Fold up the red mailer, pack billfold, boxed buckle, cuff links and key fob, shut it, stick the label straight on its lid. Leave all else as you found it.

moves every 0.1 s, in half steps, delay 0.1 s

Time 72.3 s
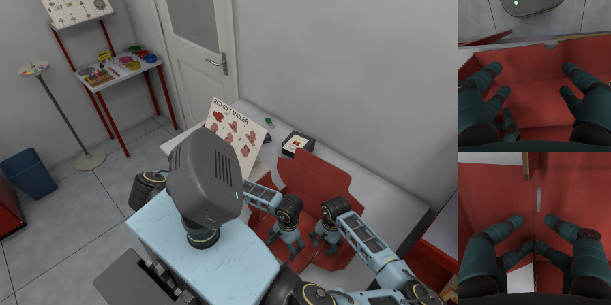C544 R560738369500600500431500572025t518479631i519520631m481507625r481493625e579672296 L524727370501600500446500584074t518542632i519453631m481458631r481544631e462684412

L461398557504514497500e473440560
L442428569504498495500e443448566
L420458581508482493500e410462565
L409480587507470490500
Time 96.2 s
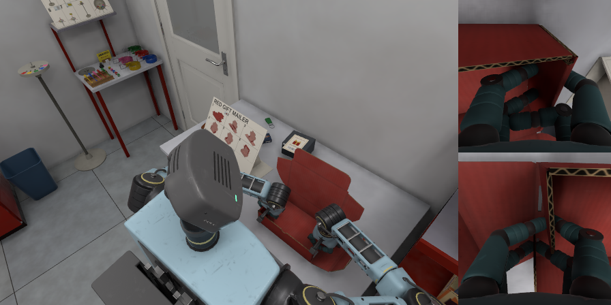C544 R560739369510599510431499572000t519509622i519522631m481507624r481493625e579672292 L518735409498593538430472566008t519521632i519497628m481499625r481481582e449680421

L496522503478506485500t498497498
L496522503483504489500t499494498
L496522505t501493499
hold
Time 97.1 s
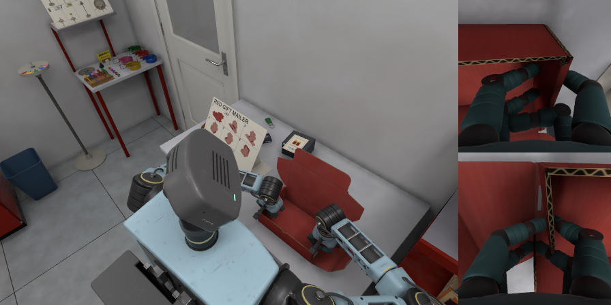C544 R560739369510599510431499572000t519509622i519522631m481507624r481493625e579672292 L518735408508595529431484571009t518524632i519499627m481499625r481481581e443680423

L496500503485502490500t501485497
L498500499488502492500t501483496
Lt500484495i500502499
hold
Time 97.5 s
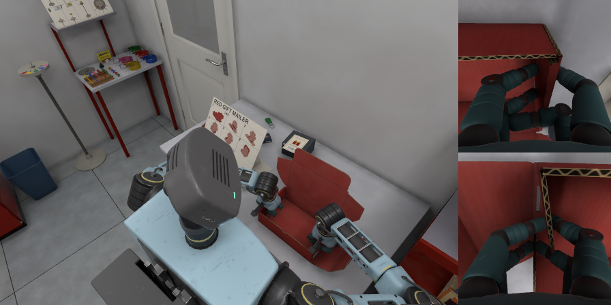C544 R560739369510599510430500572000t519509622i519522631m481507624r481493625e579672292 L518734409513597522432492573005t520519632i519498628m481498626r481481582e440679424

L503502495
hold
hold
Lt498503499i500510494m500511493
Lt498504498
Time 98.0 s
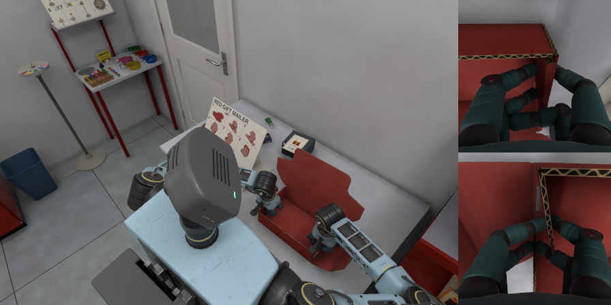C544 R560739369510599510430500572000t519509622i519522631m481507624r481493625e579672292 L518734409513597522432493573005t519519632i519498627m481499626r481481583e440679424

Lt498504497m500511493
Lt499500497i500506496m500508495r500499501
Lt500496498
Lt501491500i500504498m500506497r500499501
Lt501491500
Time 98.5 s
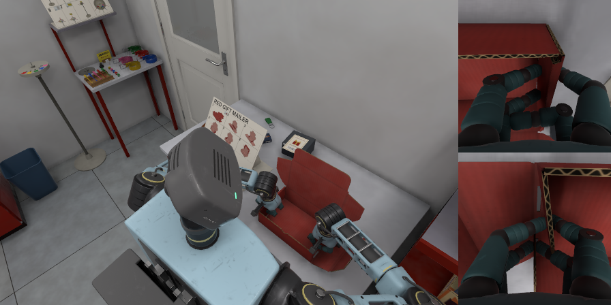C544 R560739369510599510430499572000t519509622i519522631m481507624r481493625e579672292 L518734408514597521432493573005t518523630i519502625m481502623r481482583e440680424

hold
hold
hold
L497508501496500498500i500505497
L497514501494500495500r500500501
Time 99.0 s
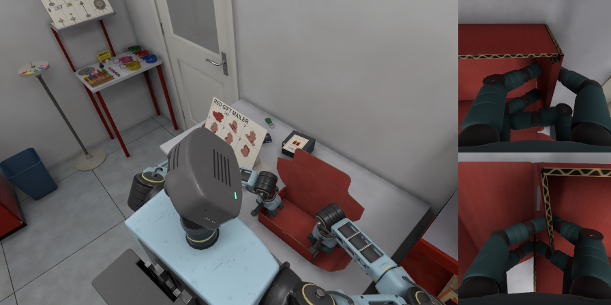C544 R560739369510599510430499572000t519509622i519522631m481507624r481493625e579672292 L518734408513597521432493573005t518522631i519501626m481502624r481482583e440679424

L497516501
Lr500500502
hold
hold
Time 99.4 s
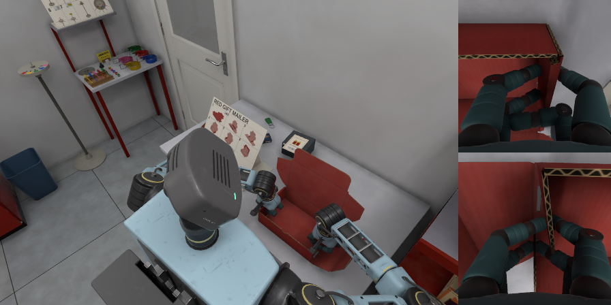C544 R560739369510599510430499572000t519509622i519522631m481507624r481493625e579672292 L518734408515597520433496574005t518523631i519502625m481502624r481482583e438680424

hold
hold
L496518503502498505500r500500501
L496520503508496511500
L496524503514494516500
